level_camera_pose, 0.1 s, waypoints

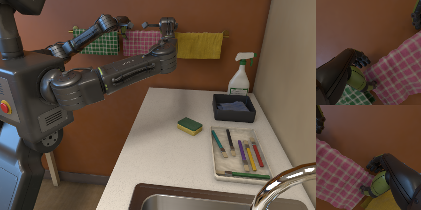R 34 238 1287, 2 74 67, 3 -67 74, 54, tips 15 13 124, 21 81 125, 4 81 125, -13 82 122, -28 84 109. L -164 236 1312, 16 74 66, -17 67 -72, 54, tips 15 -12 124, 21 -81 125, 4 -81 125, -12 -82 122, -28 -84 109. Base. Camera 1483, 0 46 89, 100 0 0
R508559572502574567503433574054t500500500i500500500m500500500r500500500l500500500 L459559578516574566483567428054t500500500i500500500m500500500r500500500l500500500 B500500500

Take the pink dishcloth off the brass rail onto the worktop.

R508560572502575567503433575053 L459560578516574565483567428054l500501500
